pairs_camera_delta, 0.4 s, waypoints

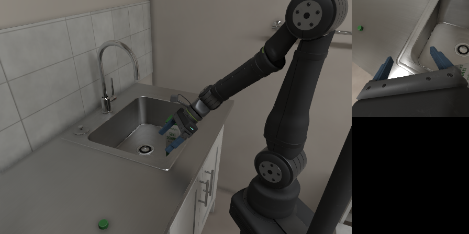R -37 83 912, -72 67 18, -26 -49 83, 100. Camera 783, 0 -86 -50

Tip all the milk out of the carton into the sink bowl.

position x=+66 y=-62 z=+102 rotation rx=-0.5 ry=+22.1 rz=+15.1
